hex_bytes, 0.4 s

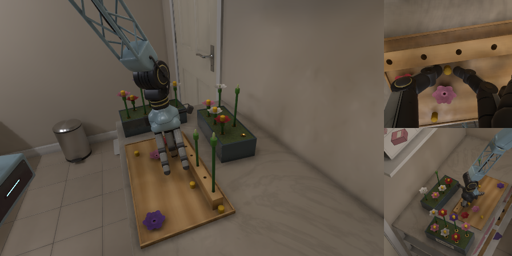R -89 445 603, 14 99 0, 17 -2 -98, 20, tips 0 -23 176, 30 125 157, 0 20 178, -30 122 159. Camera 479, -3 51 86, 100 5 0

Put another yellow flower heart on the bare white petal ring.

7FD7FE8037FC7FC81CFFF8008267F38008008008007C87F48007F080E
